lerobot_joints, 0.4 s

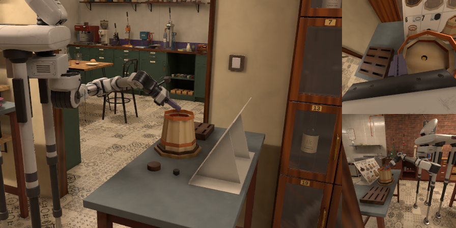R joints -76 85 75 135 128 76 -52, 745 63 188, 79 0 -61, -7 -99 -10, 1. Torso joints 595. Base. Camera 562 -1429 587, 10 96 -27, 100 -9 3
{"j1.pos": -76.4, "j2.pos": 85.0, "j3.pos": 75.2, "j4.pos": 135.0, "j5.pos": 127.7, "j6.pos": 75.6, "j7.pos": -51.9, "grip.pos": 1, "t1.pos": 595.0, "forward.pos": 0.0, "left.pos": 0.0, "turn_left.pos": 0.0}

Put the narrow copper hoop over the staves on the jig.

{"j1.pos": -76.4, "j2.pos": 85.0, "j3.pos": 75.2, "j4.pos": 135.0, "j5.pos": 127.7, "j6.pos": 75.6, "j7.pos": -51.9, "grip.pos": 24, "t1.pos": 595.0, "forward.pos": 0.1, "left.pos": 0.0, "turn_left.pos": 0.0}
